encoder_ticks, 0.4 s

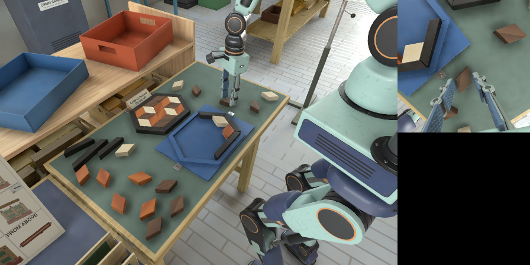R joints 11 50 15 115 -33 19 -51, 454 18 747, 0 2 -100, 99 -15 0, 44. Torso joints 365. Base. Camera -96 584 1343, 56 -43 -71, -61 -79 0
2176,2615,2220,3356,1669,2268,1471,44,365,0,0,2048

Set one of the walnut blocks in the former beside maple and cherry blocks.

2178,2611,2223,3357,1670,2271,1470,29,365,0,0,2048
